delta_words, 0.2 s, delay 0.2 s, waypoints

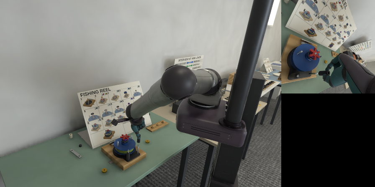R 21 576 876, 30 95 5, -17 0 99, 5, tips 16 32 124, 16 58 126, 6 45 62, -10 42 56, -22 41 51. Base. Camera 732, 2 35 94, 100 -6 0

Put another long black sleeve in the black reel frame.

R left 1 down 8 tipaway 1 tipright 2 close 5t501512496i502489496m500500500r500500500l500500501 B500500500
